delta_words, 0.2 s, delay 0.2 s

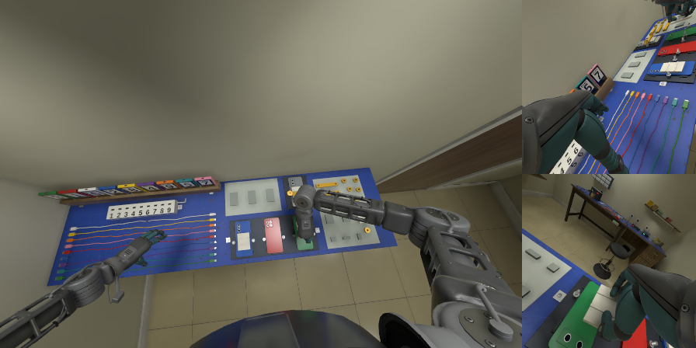R 190 823 51, 0 100 0, 11 0 -99, 18, tips 17 24 107, 17 68 108, 6 45 63, -10 42 56. L -423 753 -28, 0 100 0, -44 0 -90, 96, tips 15 12 123, 21 -106 124, 4 -106 125, -13 -107 122. Base. Head -9 69. Camera 908, 0 93 36, 100 0 0

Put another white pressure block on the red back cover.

R left 99 down 2 near 27 tipaway 0 close 15t500503498i501494498m500500500r500500500 L right 0 B500500500 E499500
